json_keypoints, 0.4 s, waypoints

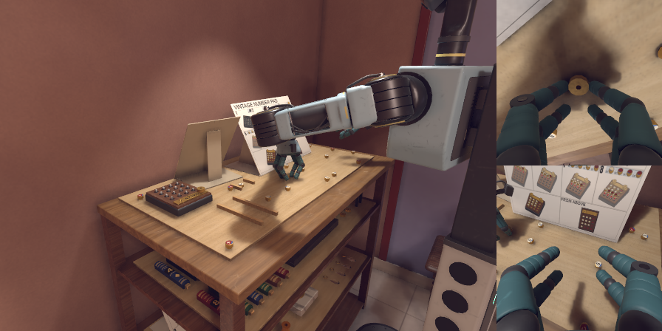R 481 -193 149, 65 46 -61, 58 -82 0, 48, tips 19 -32 131, 19 32 131, -19 32 131, -19 -31 131. L 464 120 27, -14 4 -99, -28 -96 0, 24, tips 18 19 131, 19 -21 131, -19 -20 131, -19 20 131. Base. Camera -259 856 418, 75 -57 -33, -60 -80 0
{"right": {"points": [402.9, -247.8, 222.2, 461.1, -164.9, 149.4, 500.7, -220.8, 149.5], "thumb": [18.6, -32.4, 130.7], "index": [18.6, 32.3, 131.3], "middle": [-18.6, 31.8, 131.1], "ring": [-18.6, -31.5, 130.7]}, "left": {"points": [480.8, 115.7, 145.8, 458.0, 98.9, 27.1, 470.6, 141.5, 27.0], "thumb": [18.3, 19.3, 131.0], "index": [18.6, -21.3, 131.1], "middle": [-18.6, -19.6, 131.1], "ring": [-18.6, 19.9, 130.9]}, "base": [0.0, 0.0, 0.000]}

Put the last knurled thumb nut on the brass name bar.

{"right": {"points": [403.1, -247.9, 222.1, 461.4, -165.1, 149.2, 500.7, -220.8, 149.4], "thumb": [18.6, -32.5, 130.6], "index": [18.6, 32.4, 131.2], "middle": [-18.6, 31.9, 131.0], "ring": [-18.6, -32.3, 130.7]}, "left": {"points": [481.0, 115.3, 145.2, 458.4, 99.1, 26.5, 470.5, 140.3, 26.4], "thumb": [18.3, 19.3, 131.1], "index": [18.6, -20.1, 131.3], "middle": [-18.6, -11.8, 131.1], "ring": [-18.6, 12.2, 130.9]}, "base": [-0.1, -0.1, 0.000]}
